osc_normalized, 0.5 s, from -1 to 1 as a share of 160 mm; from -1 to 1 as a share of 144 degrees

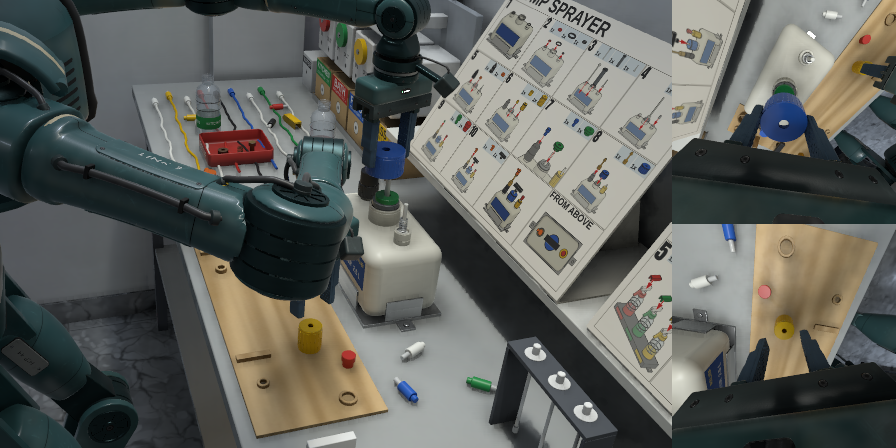R 417 -159 82, 0 0 -100, -93 -38 0, 44. L 572 -18 223, 0 2 -100, -95 -30 -1, 57. Base. Camera 119 -933 689, 33 80 -50, 94 -35 7

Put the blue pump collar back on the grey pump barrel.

[0.000, 0.000, 0.000, 0.000, 0.000, 0.000, 0.20, 0.029, -0.054, -0.027, 0.000, 0.000, 0.000, 0.11, 0.000, 0.000, 0.000]
